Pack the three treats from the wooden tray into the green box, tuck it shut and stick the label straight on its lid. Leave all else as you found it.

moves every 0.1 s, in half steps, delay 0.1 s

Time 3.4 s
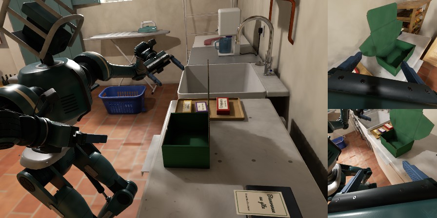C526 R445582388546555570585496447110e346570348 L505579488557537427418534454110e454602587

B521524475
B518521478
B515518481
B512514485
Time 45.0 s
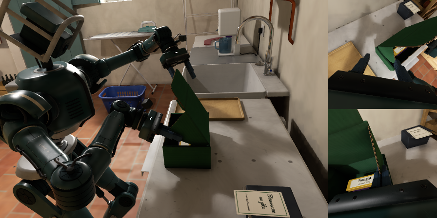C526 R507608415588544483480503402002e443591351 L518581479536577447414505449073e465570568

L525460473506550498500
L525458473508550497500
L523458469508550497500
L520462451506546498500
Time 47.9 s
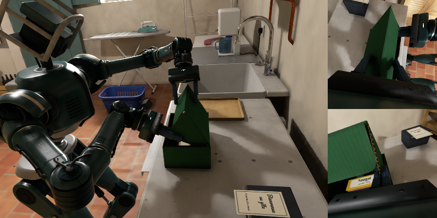C526 R507609415589543483480503402002e443591351 L513591448499581442401509514063e480573542

hold
R500498500501502502522
hold
R500500500
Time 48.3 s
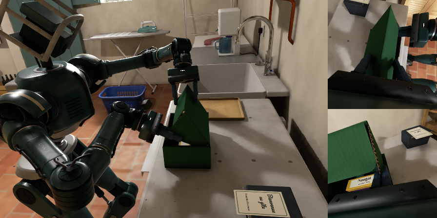C526 R507609415589543483480503402005e443591351 L513592448500581442402510514063e480573542

hold
hold
hold
R498500501
R479498501
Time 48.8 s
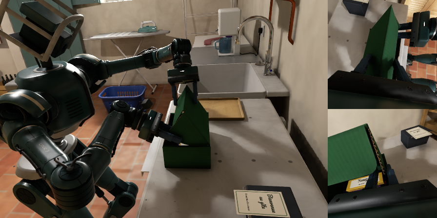C526 R506608415588544482479503402024e443591351 L513592448500581442402510514063e480573542

R460496499501498502500e493490492
R451494491499494504500e484470476
R453494478499490509500 L501508502
R470500453498478520500 L492516503501500496500
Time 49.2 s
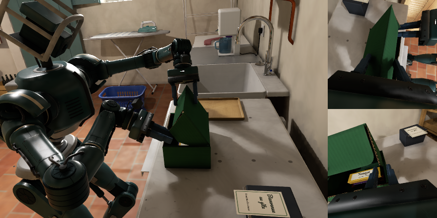C526 R498607414588545485482502402024e441588349 L513592448499581442402510514063e480573542

R491498434496466527503 L485526505500498487500
R510484440496458525500 L481538506499498484500
R523472456496452520500 L481548506498500482500
R534468461495450516500 L483554506499500479500
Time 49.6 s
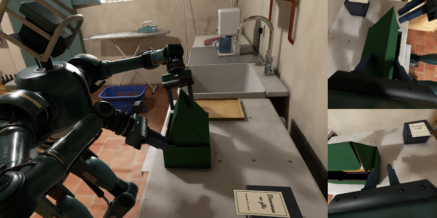C526 R496605402579560506509499400027e420581334 L509597449509580440403521514063e478576547

R535468461494452513500 L485552505499498477500
R534476455486454503500 L489542504499500485500
R534486451480454490500 L489534504501500497507
R530502452476462478500 L486524503504498513500
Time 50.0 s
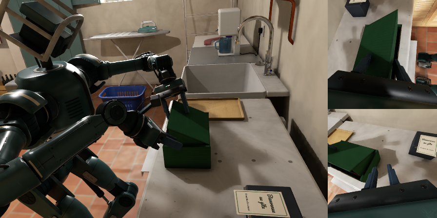C526 R504599392569566528544493410027e410576330 L505605449520576438407535513063e475580553

R527514453473468469500 L484520503505498528500
R523518456473472465500 L486516503505500534500
R522516457473474463500 L486516503506500536500
R522516457473474463500 L488518502506500536500
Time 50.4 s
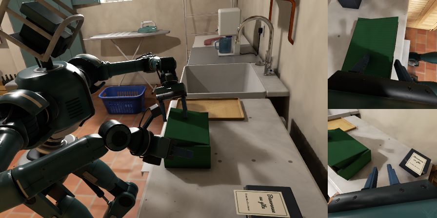C526 R509602382575556534559465427027e403578328 L502609450506580441402517513070e476581552

R520516460475474462500 L488520502505502534500
R519516462475476464500 L492518501504502526500
R518514465476478466500 L494514500504500518500
R518514465477478470500 L496510499504500511500
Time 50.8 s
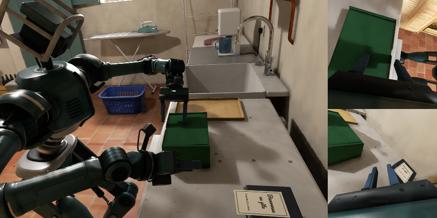C526 R513605374582542540558437448027e398580327 L501612450488582443401496514070e477583549

R516514465478480472500
R517514469477480470500
R516514467475478468500e504550507
R518516465475476468500e508564512
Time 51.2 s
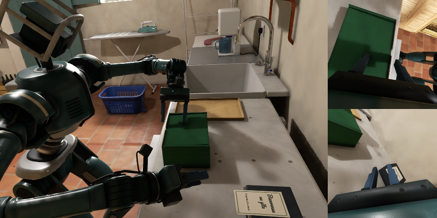C526 R517608366583531547548418470027e397585328 L501612450487582444401493514070e478583548

R518518460476476466500
R520520460475476464500
R522526470481484475500
R522530484489492487500
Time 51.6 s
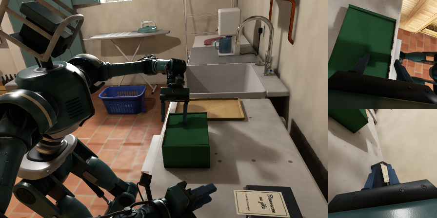C526 R521612358580520557529405492027e401599331 L501612450487582444401493514070e478583548

R515522495
hold
R502502499500500500500
hold
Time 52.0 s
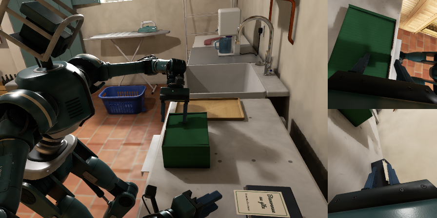C526 R523616357579518559526403496027e405603333 L501612450487582444401493514070e478583548

hold
R513504502 L496488501
R528508503 L501468502501500504460
R532510502 L521456508498494501460
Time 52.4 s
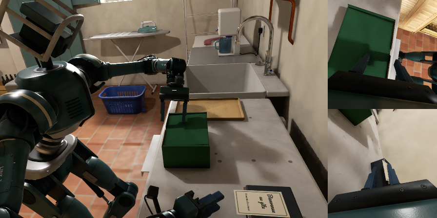C526 R526617357579518559526403496027e409605335 L500608450486582444401492514065e478582547

R531506498 L544460517497488497460e497478509
R528504495 L564470527495482491460e494482515
R524504496500502500473 L573482530494478489460e493488517
R516502499 L566490529495482491462
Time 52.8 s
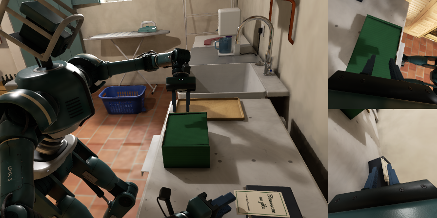C526 R532618356579518559526403496026e414605337 L511602455495580441400497504034e478579549

L549492522496486495500
R496490499 L527494510497492497500
R492482501
R486478503
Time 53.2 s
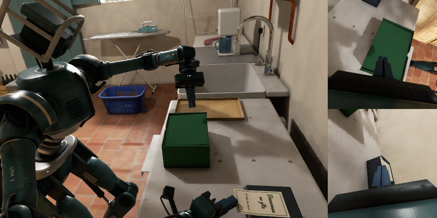C526 R533617356580518558525403495000e416606338 L520601458503579438400500495000e477578551

R482472502
R485466501
R488460502500498500500
R486454503
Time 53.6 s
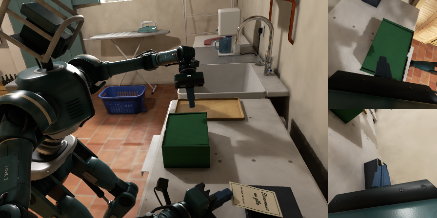C526 R530610356579518558526403496000e413603335 L520601458503579438400500495000e477578551

R486448503e485468486
R488452502
R490462501
R494482502
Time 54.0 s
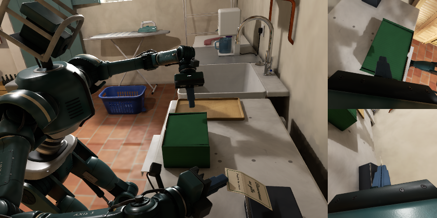C526 R527600357579518558526403496000e410597332 L520601458503579438400500495000e477578551

hold
hold
hold
R494496519501500502500
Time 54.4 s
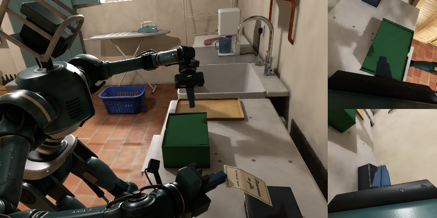C526 R527598357579518559526403496000e409596332 L520601458503579438400500495000e477578551

R486492540500500506500
R477488564502498512500
R471486583503498514500
R466484594501498516500
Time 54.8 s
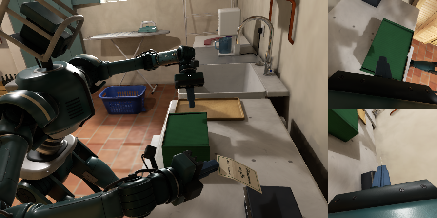C526 R523596368577523559532405495000e407593331 L520601458503579438400500495000e477578551

R465484598501498516500
R467486597503498514500
R466488595502498512500
R464492596503498508500
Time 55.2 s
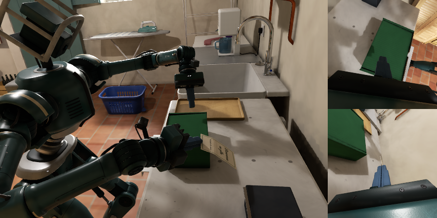C526 R516593392573532560543410495000e407586329 L520601458503579438400500495000e477578551

R465496598
R468502599501498496500
R468506599499496490500
R467510597499496485500
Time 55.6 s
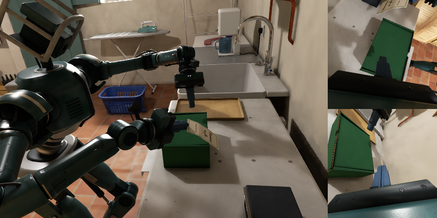C526 R510593411574530561542409495000e410585330 L520601458503579438400500495000e477578551

R467512597499498484500
R468510595499498484500
R471510590499498484500
R477516571499500485500e534562539
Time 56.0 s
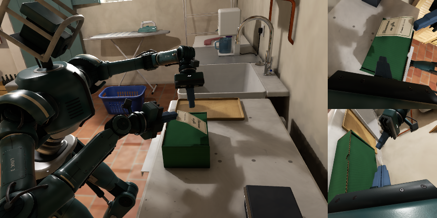C526 R503595432575522562531405497000e419596336 L520601458503579438400500495000e477578551

R485526551501500489500
R492536526500500494500e497550524
R496542508e482550516
R498540501e477546514
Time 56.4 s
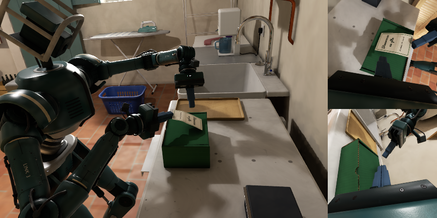C526 R500601442577517562524403497000e424608343 L520601458503579438400500495000e477578551

R498536501e477542514
R496532501e477538514
R494528500e477534512
R496516499e485522507
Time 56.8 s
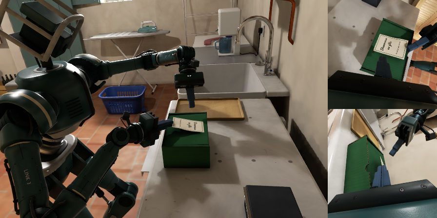C526 R499610442577517562524403497000e417620347 L520601458503579438400500495000e477578551

hold
hold
hold
L503506482
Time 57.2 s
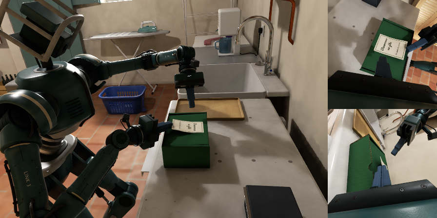C526 R499610442577517562524403497000e417621347 L520601458503579438400500495000e477578551

L503512465
L503516453499500498500
L506518448
L507520445
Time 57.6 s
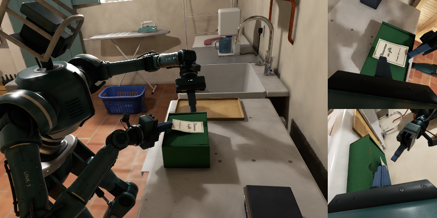C526 R499610442577517562524403497000e417621347 L520604449504579438400501495000e480579544

L505520446501500497500
L503520459
L502520474
L502522487
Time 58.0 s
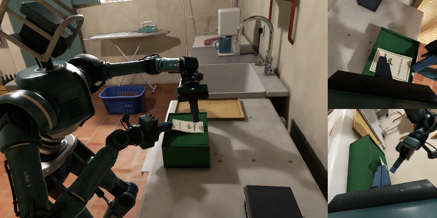C526 R499610442577517562524403497000e417621347 L521608440504579439400502495000e482580538

L502522493
L501524497
L500522500
hold
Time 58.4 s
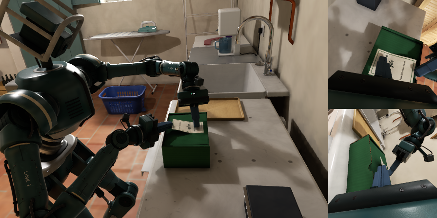C526 R499610442577517562524403497000e417621347 L521611439505578438400502495000e482582536

R500502500500500500512 L500520500
hold
hold
hold
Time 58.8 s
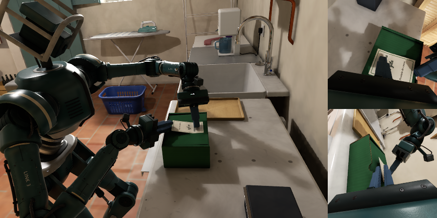C526 R499611442577517562524403497012e417621347 L521611439505578438400503495000e482582537

R499500498
R491498497e489506499
R479496494e477516501
R474494492e471518501
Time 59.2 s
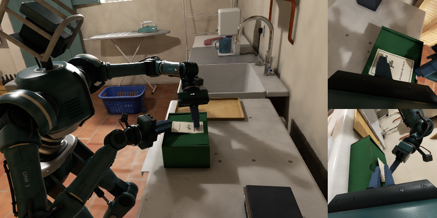C526 R497610441577517562524403497012e416621347 L521611439505578438400503495000e482582537

R476492485e469514496 L500518500503500501528
R480486466e463498483 L498504501
R484480446e456470462 L494490502
R489474430501500504500 L480484502503508501500
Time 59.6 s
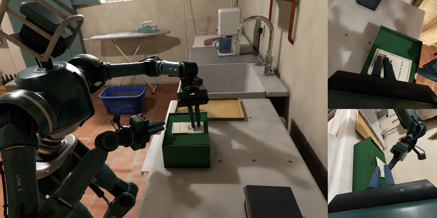C526 R491607436577517562524403497012e409623346 L521611439505578438400502495014e482582537

R493468422498500507540 L459486503500516500500
R501466413497500516540 L449494506500518500500
R508466409497500522540 L450500508500518500500
R512468410496502525540 L463508504500514500500
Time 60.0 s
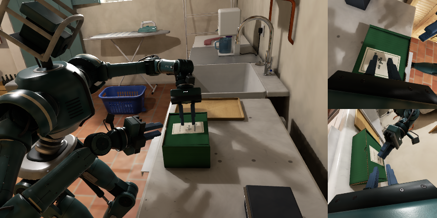C526 R490601418575525561533406499026e399603332 L512609440498579438400502506028e481581539

R513468413496504527539 L477514501500510500500
R510474427497502524500 L490518501
R506478443498500520500 L496522501
R503486465500500513500 L500520500
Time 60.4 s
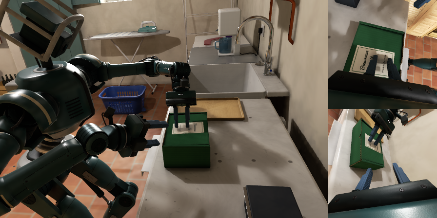C526 R492594400570540559549413500062e392586327 L508612440495579438401503512028e480583541

hold
R503502497
hold
hold
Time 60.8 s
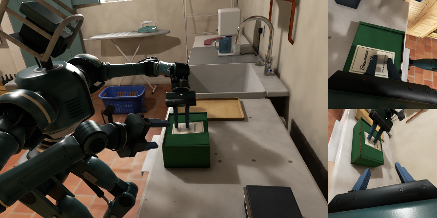C526 R492592397568542560552415500069e391585327 L508612440495578438401504512028e480584541

hold
hold
hold
R504502501
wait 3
L500498500
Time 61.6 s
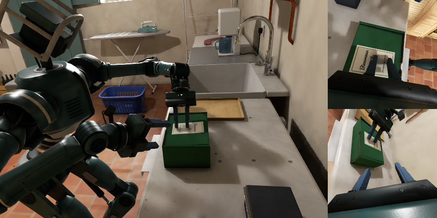C526 R493593397568542560552415500069e392585327 L508612440495578438401504512028e480584542

L499478503503500503540
L497458518501494502540
L494452540498484501538
L493462568496476501500
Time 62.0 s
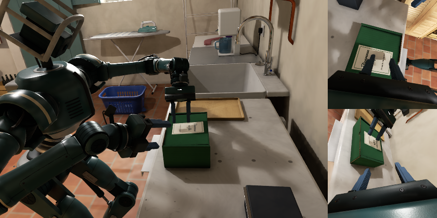C526 R493593397568542560552415500069e392585327 L508606443497578438400502508046e480582542

L491470587496468501500
L490472596496464501500
L490474596494464502500
L489476594496466501500
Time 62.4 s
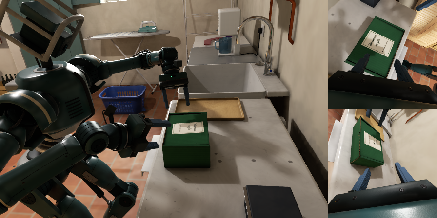C526 R493593397568542560552415500069e392585327 L506599462512576436401502484070e471579560

L490478590496470501500
L492480570496476501500
L495488548498482501500
L499494523
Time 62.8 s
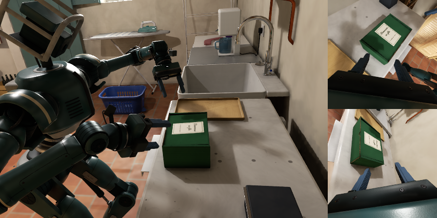C526 R493593397568542560552415500069e392585327 L504594481526574438408500462070e456577577

L500498506500498500500
hold
hold
hold
